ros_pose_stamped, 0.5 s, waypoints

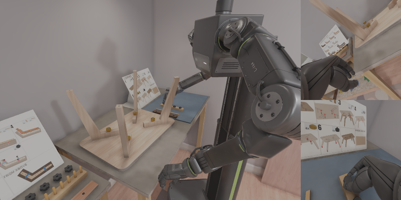R 200 -525 50, 43 5 -90, 10 -99 0, 9, tips 12 22 105, 13 49 107, 5 37 53, -8 34 48, -18 34 44. L 301 280 62, 19 -5 -98, -93 29 -20, 13, tips 13 -27 104, 17 -52 106, 3 -52 105, -11 -52 102, -23 -54 92. Base. Camera 394 726 605, -6 -92 -39, -100 7 -1
right_pose: {position: {x: 0.2005, y: -0.5251, z: 0.0499}, orientation: {x: -0.974, y: -0.051, z: -0.221, w: 0.013}}
right_gripper: {position: 0.0090}
right_thumb: {thumb_x: 0.0117, thumb_y: 0.0217, thumb_z: 0.1046}
right_index: {index_x: 0.0129, index_y: 0.0492, index_z: 0.1066}
right_middle: {middle_x: 0.0053, middle_y: 0.0373, middle_z: 0.0534}
right_ring: {ring_x: -0.0080, ring_y: 0.0340, ring_z: 0.0482}
right_little: {little_x: -0.0180, little_y: 0.0342, little_z: 0.0436}
left_pose: {position: {x: 0.3013, y: 0.2799, z: 0.0616}, orientation: {x: -0.589, y: 0.802, z: -0.077, w: 0.064}}
left_gripper: {position: 0.0127}
left_thumb: {thumb_x: 0.0128, thumb_y: -0.0267, thumb_z: 0.1044}
left_index: {index_x: 0.0174, index_y: -0.0523, index_z: 0.1055}
left_middle: {middle_x: 0.0030, middle_y: -0.0517, middle_z: 0.1051}
left_ring: {ring_x: -0.0108, ring_y: -0.0524, ring_z: 0.1025}
left_little: {little_x: -0.0228, little_y: -0.0540, little_z: 0.0920}
base: {forward: 0.0000, left: 0.0000, turn_left: 0.000}

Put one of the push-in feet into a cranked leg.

right_pose: {position: {x: 0.2570, y: -0.5090, z: 0.1484}, orientation: {x: -0.970, y: -0.128, z: -0.206, w: 0.021}}
right_gripper: {position: 0.0000}
right_thumb: {thumb_x: 0.0137, thumb_y: 0.0353, thumb_z: 0.1014}
right_index: {index_x: 0.0157, index_y: 0.0332, index_z: 0.1009}
right_middle: {middle_x: 0.0053, middle_y: 0.0377, middle_z: 0.0526}
right_ring: {ring_x: -0.0085, ring_y: 0.0348, ring_z: 0.0471}
right_little: {little_x: -0.0181, little_y: 0.0354, little_z: 0.0424}
left_pose: {position: {x: 0.3010, y: 0.2806, z: 0.0613}, orientation: {x: -0.591, y: 0.800, z: -0.081, w: 0.068}}
left_gripper: {position: 0.0128}
left_index: {index_x: 0.0174, index_y: -0.0524, index_z: 0.1053}
left_middle: {middle_x: 0.0031, middle_y: -0.0519, middle_z: 0.1059}
left_little: {little_x: -0.0228, little_y: -0.0539, little_z: 0.0920}
base: {forward: 0.0000, left: -0.0001, turn_left: -0.001}
